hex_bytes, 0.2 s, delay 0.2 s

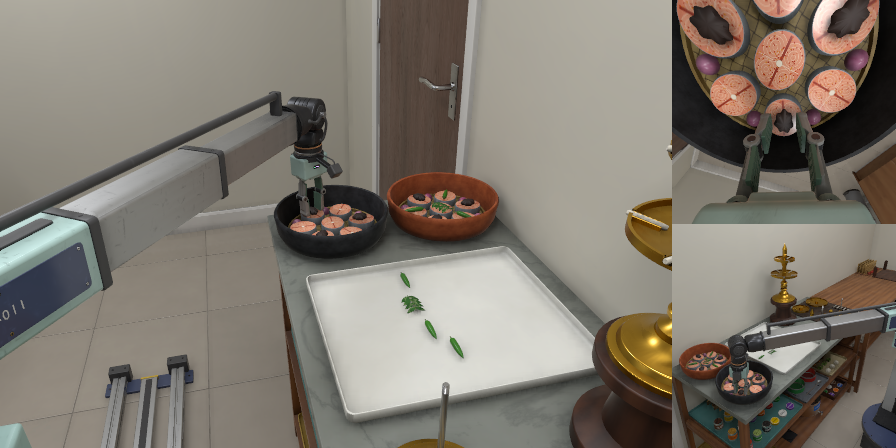R -77 597 1170, 1 100 0, -73 0 -68, 31. Base. Camera 647, -2 48 88, 100 3 0

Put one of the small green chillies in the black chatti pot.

8468026ED800800800ACC800800800
